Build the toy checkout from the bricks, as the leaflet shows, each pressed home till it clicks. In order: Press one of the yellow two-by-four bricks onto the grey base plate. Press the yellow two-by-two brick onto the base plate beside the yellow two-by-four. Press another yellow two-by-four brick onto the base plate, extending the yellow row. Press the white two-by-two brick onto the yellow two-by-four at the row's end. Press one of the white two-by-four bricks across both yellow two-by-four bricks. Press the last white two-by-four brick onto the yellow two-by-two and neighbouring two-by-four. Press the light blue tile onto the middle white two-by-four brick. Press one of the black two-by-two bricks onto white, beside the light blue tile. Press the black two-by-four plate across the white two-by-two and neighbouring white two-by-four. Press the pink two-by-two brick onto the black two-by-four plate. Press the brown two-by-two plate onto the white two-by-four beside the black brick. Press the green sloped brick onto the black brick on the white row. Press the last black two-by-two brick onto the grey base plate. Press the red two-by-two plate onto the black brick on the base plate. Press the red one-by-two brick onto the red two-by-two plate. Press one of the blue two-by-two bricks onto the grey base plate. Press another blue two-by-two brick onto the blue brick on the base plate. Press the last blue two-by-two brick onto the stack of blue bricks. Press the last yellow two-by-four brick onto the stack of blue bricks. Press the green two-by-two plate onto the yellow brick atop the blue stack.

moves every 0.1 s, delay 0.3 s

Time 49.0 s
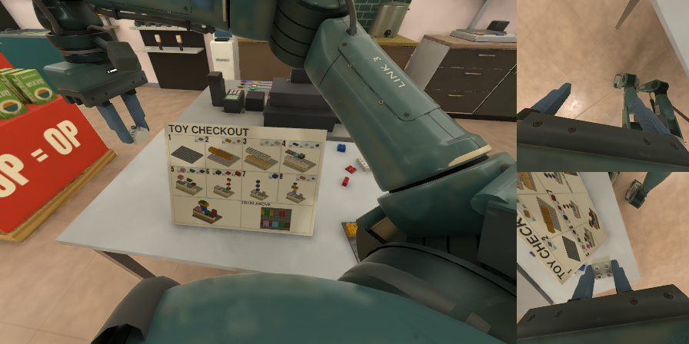C545 R442553325500600500466500406031e516509325 L382570233500600499588500547110e380543164 E471545

R556515497500509499500e555504506
R556515498500509499500e554505502
R556516498500509499500e555508499
R556516498499509500500e556512495
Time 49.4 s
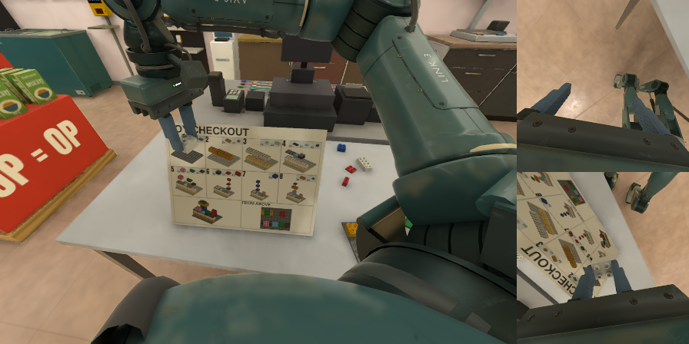C545 R465558324499600500454499411031e540510331 L382570233500600499588500547110e380543164 E471545

R556516498499509499500
R556515498500509499500
R556514498500509499500
R556515498500509499500
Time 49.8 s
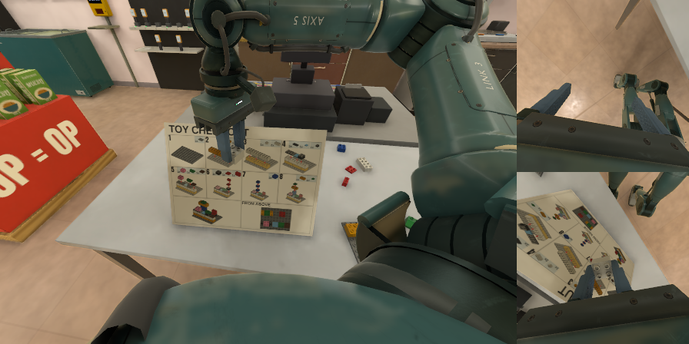C545 R489565323500600500442500418031e563513331 L382571233500600499588500547110e380543164 E471545

R556515498500510499500
R556515498500510500500
R556515498500509500500
R556517498499509499500
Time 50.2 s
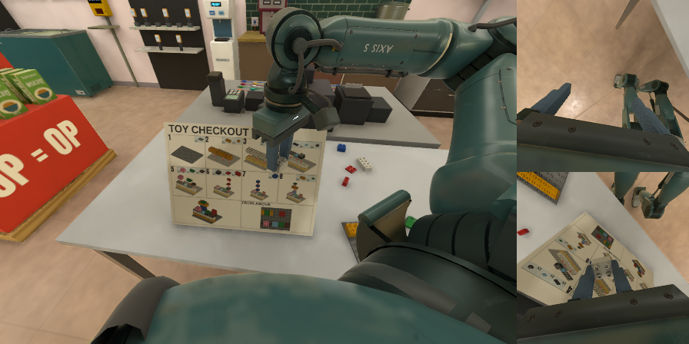C545 R512570321500600500432500427031e586522324 L382570233500600499588500547110e380543164 E471545

R554521500499509499500
R552525503500509499500
R548531507500509499500e524534450
R544536510500509499500
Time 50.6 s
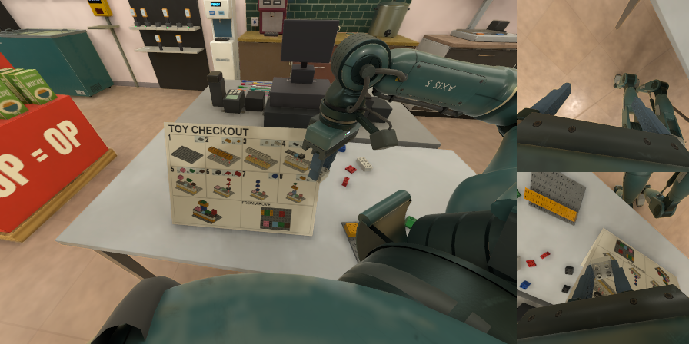C545 R535577320499600500423499437031e607537307 L382570233500600499588500547110e380543164 E471545

R537541513500509499500
R532545514500509499500
R526545516501509499500e504505481
R521542516501509500500e502503489
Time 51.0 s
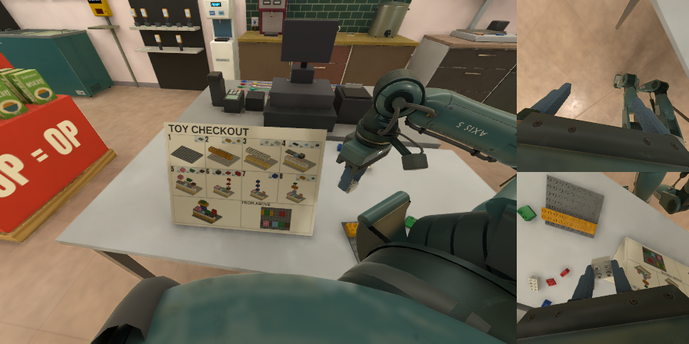C545 R555589322500600499415499447031e618551286 L382570233500600499588500547110e380543164 E471545

R515534513501509500500e500502496
R511524509501509500500e499501499
R505512505
R502504502500502500500
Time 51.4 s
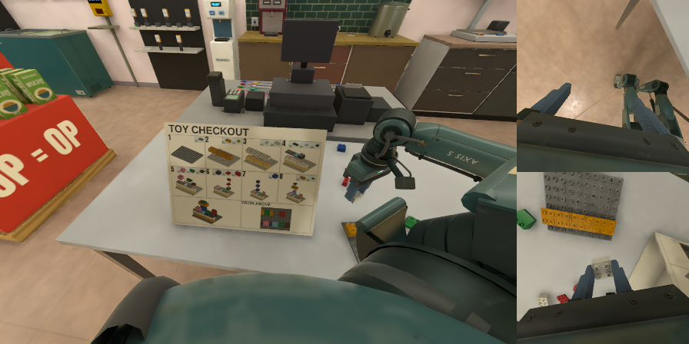C545 R566608328500600499409500459031e620553277 L382570233500600499588500547110e380543164 E471545

hold
hold
hold
Re500492503
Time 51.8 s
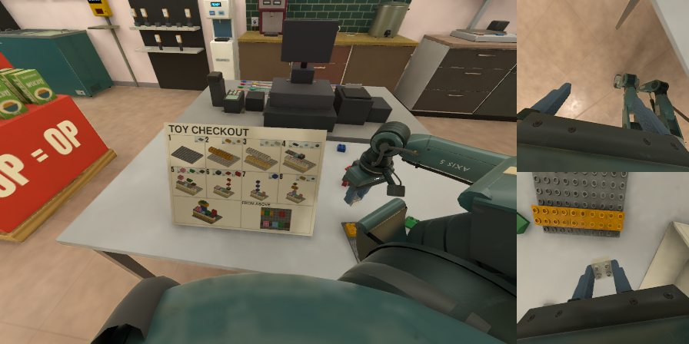C545 R569614330500600500406500467031e620554276 L382571233500600499588500547110e380543164 E471545

R499500500e501486504
Re500482506
Re500482505
Re500484504
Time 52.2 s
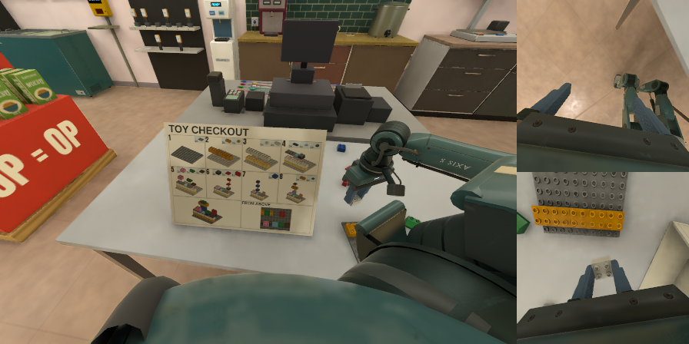C545 R569614330500600499406500467031e620552277 L382570233500600499588500547110e380543164 E471545

Re500485504
R500500500e499484504 Le499499500
R499501500e498485504
Re498485505
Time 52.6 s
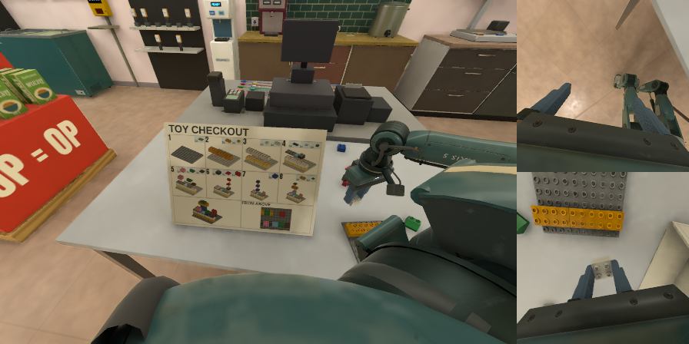C545 R569614330500600499406500467031e621545279 L382570233500600499588500547110e380543164 E471545

Re499486503
Re497486505
Re497486505
Re498486503
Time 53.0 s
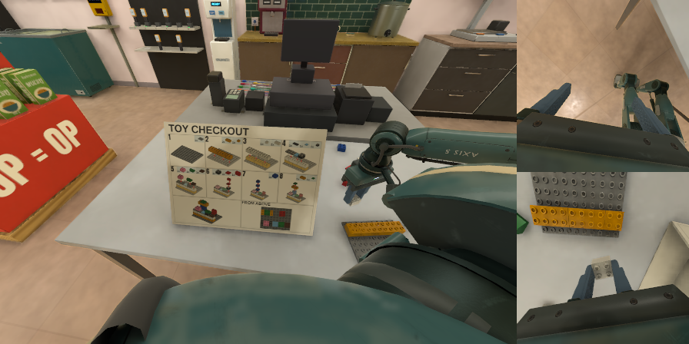C545 R569614330501600499406500467031e620539281 L382570233500600499588500547110e380543164 E471545

R500500500e497486504
Re497486504
Re496486505
Re496485504
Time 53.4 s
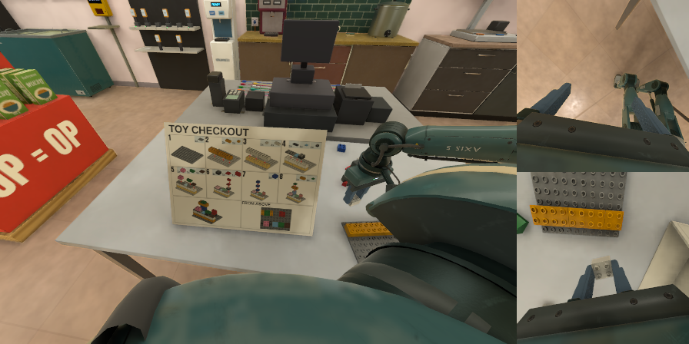C545 R569614330501600499406500467031e619533282 L382570233500600499588500547110e380543164 E471545

Re495484505
Re494484506
Re494482505
R500501500500500501500e494486505
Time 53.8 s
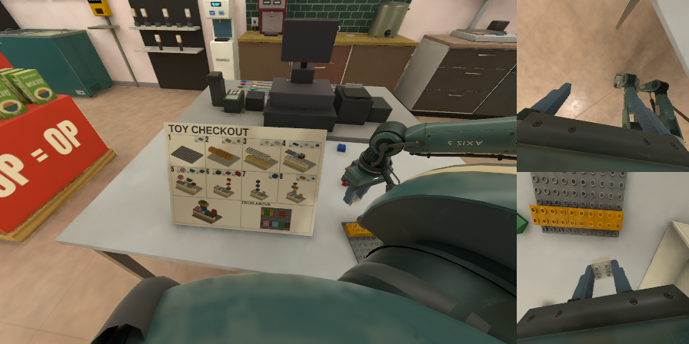C545 R569614330501600499406500467031e618527284 L382570233500600499588500547110e380543164 E471545

Re496491503
hold
hold
R506499496500504500500
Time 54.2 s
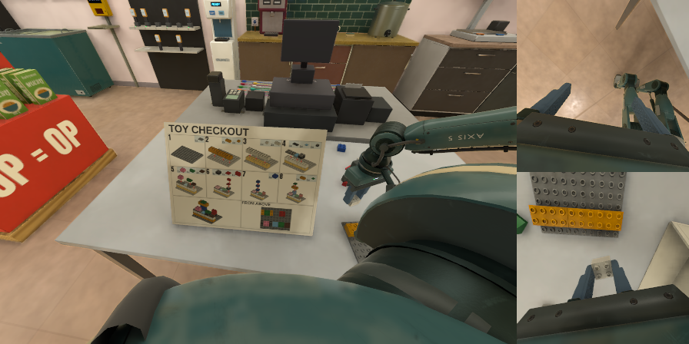C545 R569614330500600499406500467031e615520287 L382570233500600499588500547110e380543164 E471545

R514498491500507500500
R526497484500508500500
R534497478500508499500
R540497475500508499500
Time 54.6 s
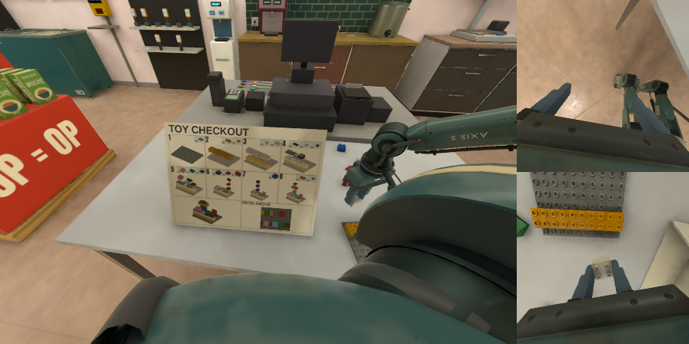C545 R571614329500600499405500470031e615519286 L382570233500600499588500547110e380543164 E471545

R540499475500508500500
R536501477500508500500
R531503480500508499500
R524507485500508499500
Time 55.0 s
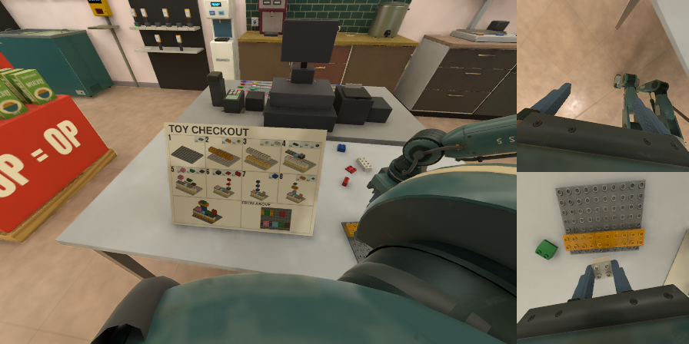C545 R585613320500600500402500482031e613508276 L382570233500600499588500547110e380543164 E471545

R516511490500508500500
R508512495
R502510498
R500505500
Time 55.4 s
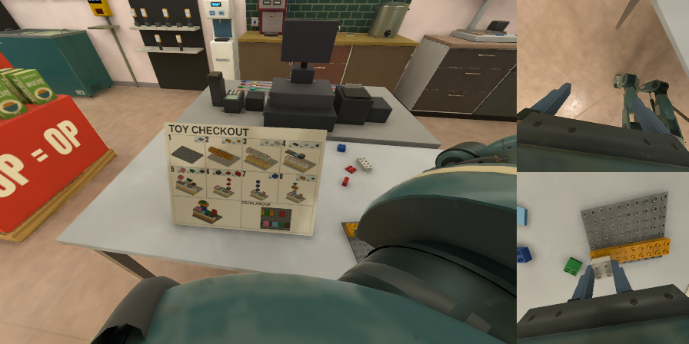C545 R596615312501600500400501494031e611502268 L382570233500600499588500547110e380543164 E471545

R500502500
hold
hold
hold
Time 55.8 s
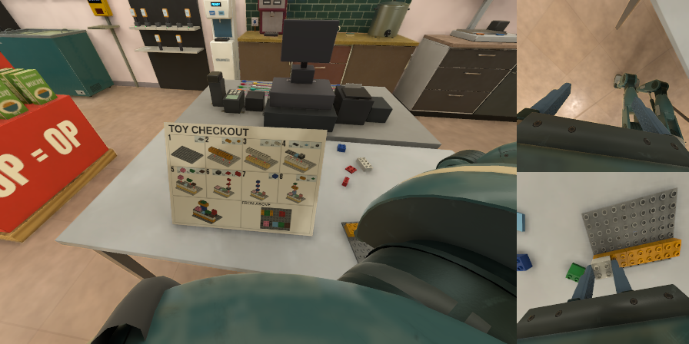C545 R598618312501600500400501496031e612503269 L382570233500600499588500547110e380543164 E471545

hold
hold
R501501502
R501502504
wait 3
R500502498e502503498
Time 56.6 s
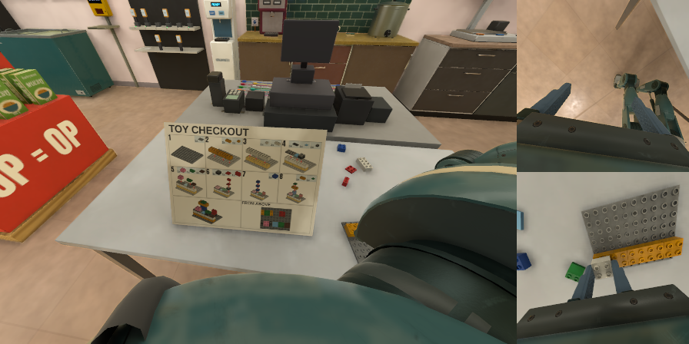C545 R598619313500600500400500496031e612504270 L382570233500600499588500547110e380543164 E471545

R500506497
R500510498
R500514500
R500518500
R500521500
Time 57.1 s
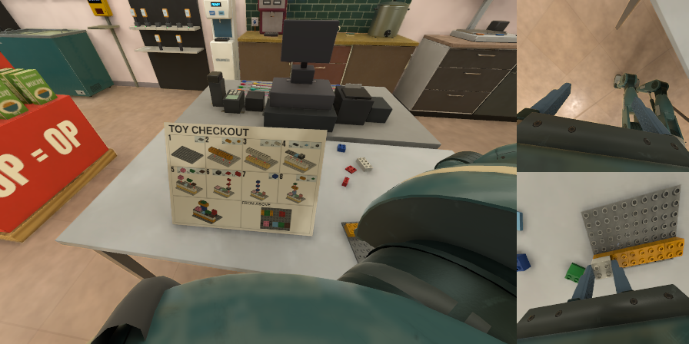C545 R598620312500600500400500496031e613505270 L382571233500600499588500547110e380543164 E471545

R500518501
hold
hold
R500517500
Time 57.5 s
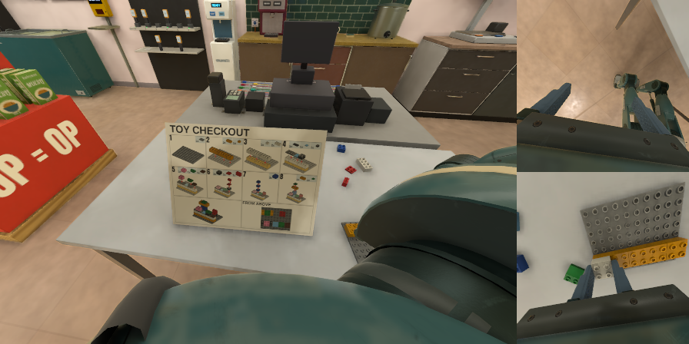C545 R598621313501600501400501496031e614506272 L382571233500600499588500547110e380543164 E471545

R500516500
R500512500
R500507500
R500504500
R500501500499500500514
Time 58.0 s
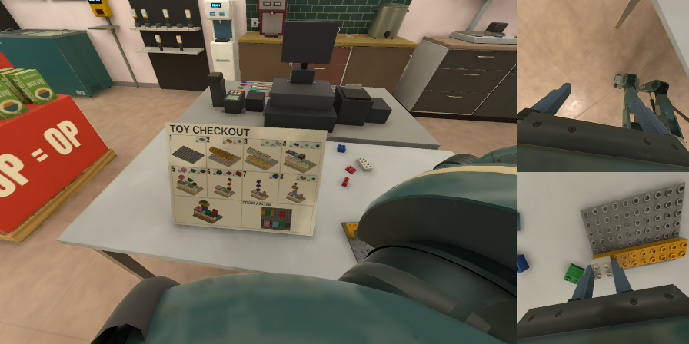C545 R598621313501600501400501496031e614506272 L382571233500600499588500547110e380543164 E471545

hold
hold
R500500500
R500498500
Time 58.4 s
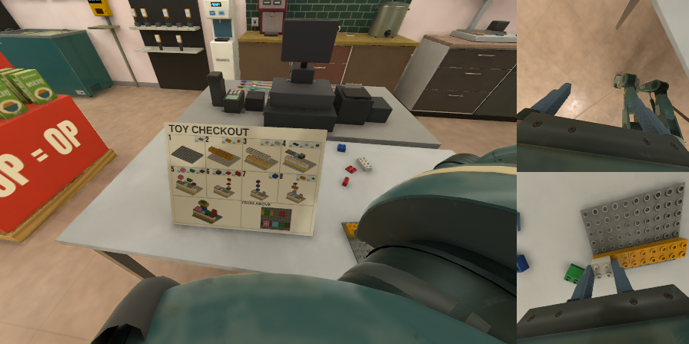C545 R598621312501600500400501496037e613505271 L382570233500600499588500547110e380543164 E471545

R500490501
R500482504
R502479519500499501500
R504481536
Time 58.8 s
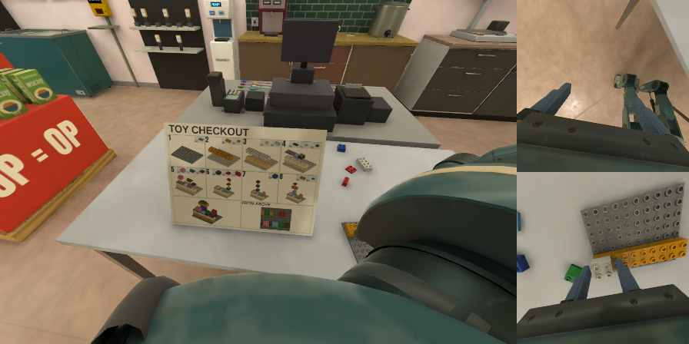C545 R598620312501600500400501496045e613505271 L382570233500600499588500547110e380543164 E471545

R505487549
R504493553500499500500
R504497554500498500500
R505499554
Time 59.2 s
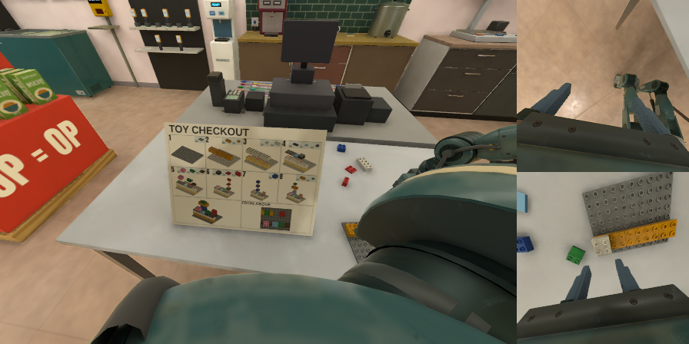C545 R599612322500600500400500495045e613505269 L382570233500600499588500547110e380543164 E471545

R506499554500499500500
R506499554500499500500
R506500555500498500500
R506501555
